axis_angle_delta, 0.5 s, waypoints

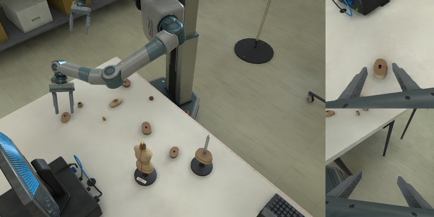R 492 -400 853, 42 47 -78, 75 -66 0, 108. L 778 207 773, 25 56 -79, 91 -41 0, 75. Base. Camera 751 1381 2048, -30 -56 -77, -89 46 0

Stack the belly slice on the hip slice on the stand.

right position: 0.0 0.0 0.0; rotation: -0.94 -0.26 0.23 0.1
left position: 0.8 1.5 -2.2; rotation: -0.44 -0.16 0.88 0.2
base: 0.0 0.0 0.0
